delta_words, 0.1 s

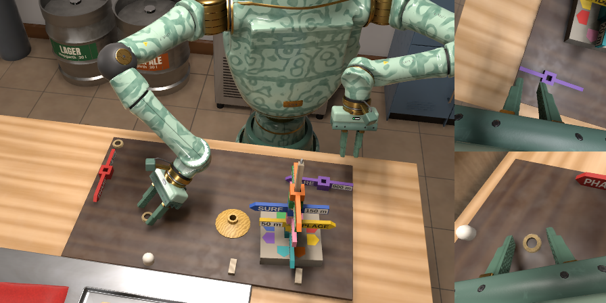R -216 1071 769, -63 71 -32, -45 0 89, 52. L 315 975 890, -2 94 -34, -100 0 5, 24. Base. Camera 1890, 0 74 68, 100 1 0

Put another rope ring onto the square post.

R down 10 tipaway 0 L right 0 B500500500
